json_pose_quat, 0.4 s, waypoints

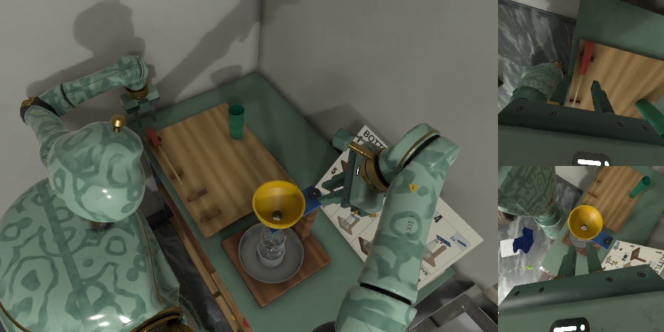R 465 -172 1271, -22 45 -87, 73 66 16, 20. L 319 494 947, 0 -1 -100, 100 1 0, 40. Base. Camera 132 -391 1845, 34 49 -80, 84 -54 2
{"right": {"position": [0.465, -0.172, 1.271], "rotation": [0.193, -0.374, -0.891, -0.169], "gripper": 0.020}, "left": {"position": [0.319, 0.494, 0.947], "rotation": [0.004, 0.704, 0.710, -0.003], "gripper": 0.040}, "base": [0.000, 0.000, 0.000]}

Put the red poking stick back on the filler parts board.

{"done": true}
